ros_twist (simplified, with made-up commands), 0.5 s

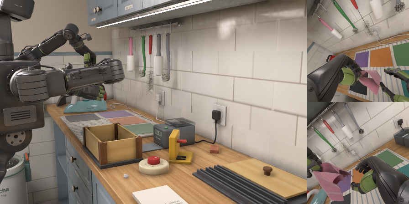R 477 150 199, 64 69 -34, 73 -68 0, 40, tips 15 19 125, 21 74 126, 4 74 125, -12 75 122, -28 78 109. L 489 213 302, 0 1 -100, -96 -27 0, 0, tips 16 -46 122, 20 -58 126, 4 -55 124, -13 -52 122, -27 -54 109. Base. Camera -303 -1184 406, 65 74 -17, 75 -66 -1

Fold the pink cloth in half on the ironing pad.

right_twist: {linear: {x: 0.038, y: 0.047, z: -0.005}, angular: {x: -0.04, y: 0.05, z: 0.00}}
right_gripper: {position: 0.040}
right_thumb: {thumb_x: 0.000, thumb_y: 0.000, thumb_z: 0.000}
right_index: {index_x: 0.000, index_y: 0.000, index_z: 0.000}
right_middle: {middle_x: 0.000, middle_y: 0.000, middle_z: 0.000}
right_ring: {ring_x: 0.000, ring_y: 0.000, ring_z: 0.000}
right_little: {little_x: 0.000, little_y: 0.000, little_z: 0.000}
left_twist: {linear: {x: 0.000, y: 0.000, z: 0.000}, angular: {x: 0.00, y: 0.00, z: 0.00}}
left_gripper: {position: 0.000}
left_thumb: {thumb_x: 0.000, thumb_y: 0.000, thumb_z: 0.000}
left_index: {index_x: 0.000, index_y: 0.000, index_z: 0.000}
left_middle: {middle_x: 0.000, middle_y: 0.000, middle_z: 0.000}
left_ring: {ring_x: 0.000, ring_y: 0.000, ring_z: 0.000}
left_little: {little_x: 0.000, little_y: 0.000, little_z: 0.000}
cmd_vel: {linear: {x: 0.000, y: 0.000}, angular: {z: 0.000}}
